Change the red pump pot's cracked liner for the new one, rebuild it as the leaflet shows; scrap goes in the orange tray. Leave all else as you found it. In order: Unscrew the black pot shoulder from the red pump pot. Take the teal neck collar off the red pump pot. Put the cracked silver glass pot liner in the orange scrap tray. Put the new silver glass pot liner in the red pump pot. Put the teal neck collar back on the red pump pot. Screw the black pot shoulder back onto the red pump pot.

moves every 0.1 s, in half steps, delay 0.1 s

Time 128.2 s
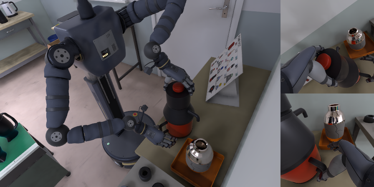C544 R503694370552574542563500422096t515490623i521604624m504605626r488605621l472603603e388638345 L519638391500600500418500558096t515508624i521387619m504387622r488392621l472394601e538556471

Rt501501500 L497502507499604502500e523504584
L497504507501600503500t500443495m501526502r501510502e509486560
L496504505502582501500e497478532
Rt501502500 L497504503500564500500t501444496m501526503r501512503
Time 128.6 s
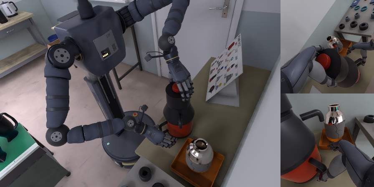C544 R503695371552574542563500422096t515490623i521604624m504605626r488605621l472603603e388638345 L520638392500600500470500595096t514508624i521386619m504386622r487391621l472394601e541555482

Rt501503501 L497504503501554503500t503443496r501514503
L499504502501552503500e515534515
L499506502500552500500
L498508504500556500500
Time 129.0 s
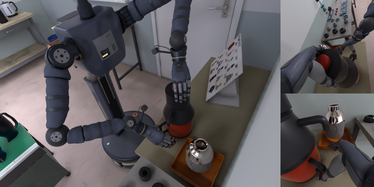C544 R502695370552574542563500422096t516492623i521604624m504605626r488605621l472603603e388638345 L520638392501600500517500599096t513509623i521387619m503387622r487392621l472394601e543559487

L497508503501558503500
Rt500501500 L497510503501562503500t504443496i499531506r501512503
L497514501502574501500
L497518503502588501500e502568451
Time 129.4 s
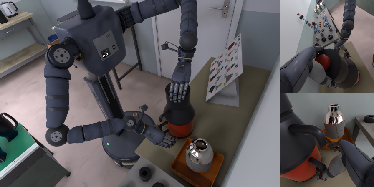C544 R503695371552574542563500422096t516493624i521604624m504605626r488605621l472603603e388638345 L521638392501600499551500586096t513509623i521387619m503387622r487392621l472394601e546571487

L497520503504600502500t504443496r501510502e493556431
L497524503504604502500i499530506r501503501e484546417
L495526502503596503500t505437494i500529506m501520502r501499499e477534412
L495528502504586502500e473522416
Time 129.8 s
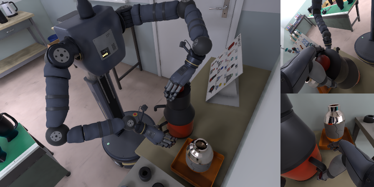C544 R502695371552574542563500422096t516493623i521604624m504605626r488605621l472603603e388638346 L521639391501600499593499536096t513510623i520388619m503388623r486393621l472394601e545581475

L494528504504574502500r501507502e474520430
L492526503503566503500e473518441
L492528503505558504500e475518448
L494528504505554504500e475516452
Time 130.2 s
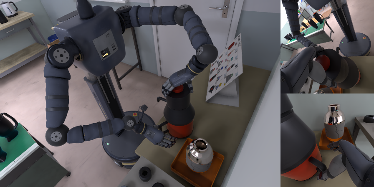C544 R502695371552574542563500422096t516493624i521604624m504605626r488605621l472603603e388638345 L522639391502600498598498482096t513509623i520388619m502388622r487393621l472394601e539582460

Rt499501500 L493528506505550504500r501499499e477516457
L493528506505548504500e477514462
L493528506505544504500
L495528507505540504500t501437494r501507502
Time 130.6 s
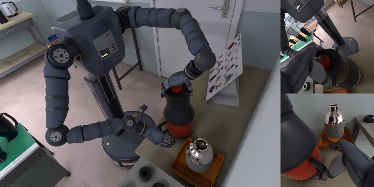C544 R502694371552574542563500422096t516492623i521604624m504605626r488605621l472603603e388638346 L521639390502600498587498450096t518510623i519388619m501389622r487392621l472394601e534582452

L495528507505538504500
L495528507505536504500t499437494i502529506r500499500
L495528507505530504500
L497528507506526502500
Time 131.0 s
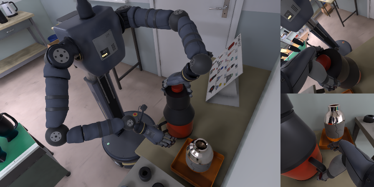C544 R502694371552574542563500422096t516492623i521604624m504605626r488605621l472603603e388638346 L521639390502600498573497432096t524510623i517388619m500390622r487394621l472394601e531582447

L496526509506520502500
Lt495437494m504518502r501507502
hold
Lr500498500
